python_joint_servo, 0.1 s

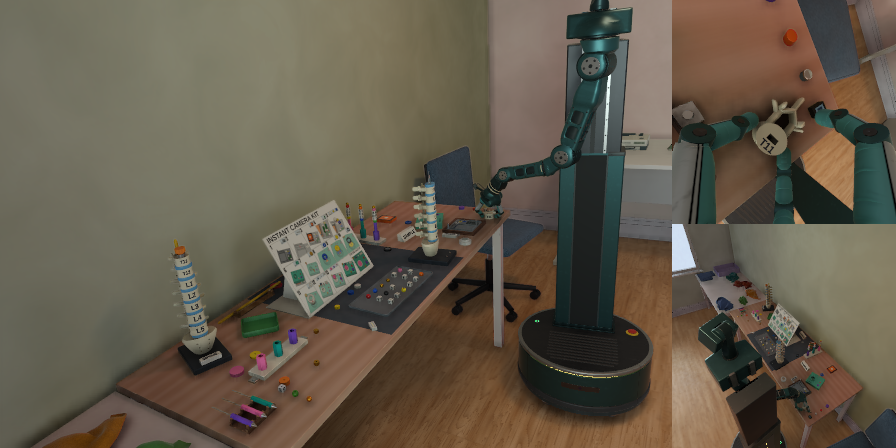R joints 110 10 65 8 -35 116, -128 -401 25, -54 -8 -84, -42 89 18, 62, tips 0 -43 152, 43 25 152, -23 13 152. Torso joints 768. Base. Camera 2145 -4 841, -83 -44 -33, -43 90 -12
arm.servo_j([1.915, 0.177, 1.134, 0.146, -0.612, 2.018])
arm.gripper.move(0.062)
arm.move_thumb(0.000, -0.043, 0.152)
arm.move_index(0.043, 0.025, 0.152)
arm.move_middle(-0.023, 0.013, 0.152)
torso.move(0.768)
base.move(0.000, 0.000, 0.000)

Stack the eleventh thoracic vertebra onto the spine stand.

arm.servo_j([1.915, 0.177, 1.134, 0.147, -0.612, 2.016])
arm.gripper.move(0.055)
arm.move_thumb(0.000, -0.037, 0.152)
arm.move_index(0.043, 0.025, 0.153)
arm.move_middle(-0.017, 0.010, 0.152)
